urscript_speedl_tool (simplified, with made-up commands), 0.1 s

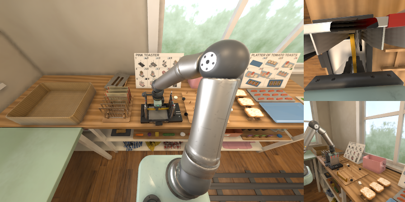R 37 615 441, 0 100 0, -4 0 100, 11. Base. Camera 1481, 0 77 64, 100 0 0

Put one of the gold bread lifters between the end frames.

speedl(in_tool([0.000, 0.000, 0.000, 0.00, 0.00, 0.00]), a=5)
rq_move(205)
set_base([0.000, 0.000, 0.00])
